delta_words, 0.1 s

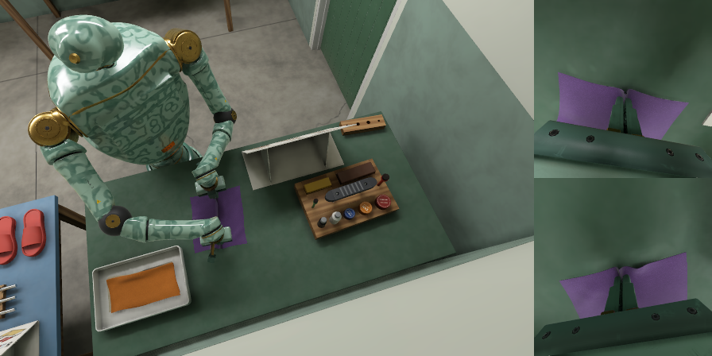R -190 1187 230, -1 100 0, -98 -1 -18, 2. L -222 1183 423, 1 100 -4, 96 0 27, 2. Base. Camera 2000, 0 92 39, 100 0 0

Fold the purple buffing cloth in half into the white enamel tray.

R left 1 up 2 near 1 tipaway 0 close 2 L up 4 tipaway 0 close 2 B500500500
